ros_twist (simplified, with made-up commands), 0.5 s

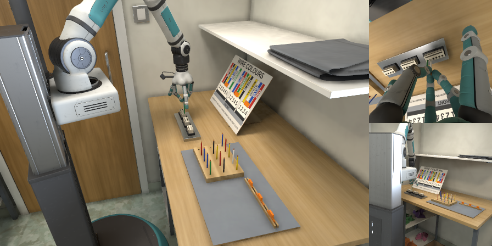R 528 166 120, 0 0 -100, 100 2 0, 0, tips 0 -8 146, 96 -31 142, 6 7 147, -4 5 147, -89 -29 145. Base. Camera 23 -912 630, 37 80 -48, 90 -44 -4

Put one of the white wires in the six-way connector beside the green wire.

twist: {linear: {x: 0.002, y: -0.002, z: -0.023}, angular: {x: 0.00, y: 0.00, z: 0.00}}
gripper: {position: 0.000}
thumb: {thumb_x: 0.000, thumb_y: 0.000, thumb_z: 0.000}
index: {index_x: 0.000, index_y: 0.000, index_z: 0.000}
middle: {middle_x: 0.000, middle_y: 0.000, middle_z: 0.000}
ring: {ring_x: 0.000, ring_y: 0.000, ring_z: 0.000}
little: {little_x: 0.000, little_y: 0.000, little_z: 0.000}
cmd_vel: {linear: {x: 0.000, y: 0.000}, angular: {z: 0.000}}
